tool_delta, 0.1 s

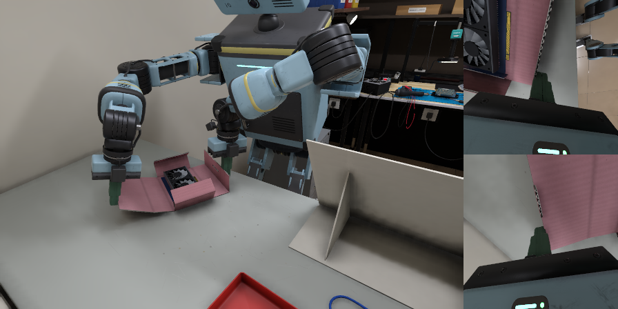R -328 430 563, -26 96 -13, 85 29 44, 0. L -34 455 718, -8 100 -5, 88 10 46, 0. Base. Camera 497, -2 48 88, 100 4 0

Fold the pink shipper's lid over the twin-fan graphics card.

R499503498499500500500 L500499503501500500505 B500500500
